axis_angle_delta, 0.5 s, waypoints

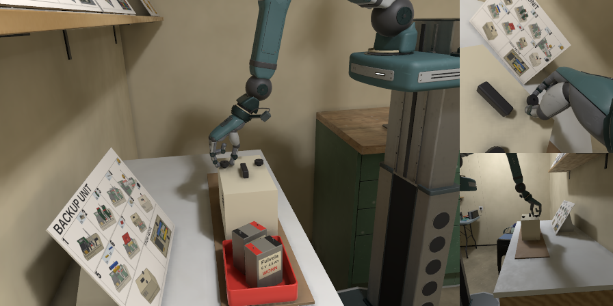R 584 18 187, 0 0 -100, 100 0 0, 15, tips 15 26 124, 16 67 126, 7 45 69. Camera 785 1007 587, -20 -92 -35, -97 23 -5

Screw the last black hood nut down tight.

position: 0.0 0.0 0.1; rotation: 0.84 -0.01 0.55 0.2; gripper: 0.0; thumb: -1.3 1.2 0.0; index: 1.3 -1.1 -0.1; middle: 0.0 0.0 -0.1
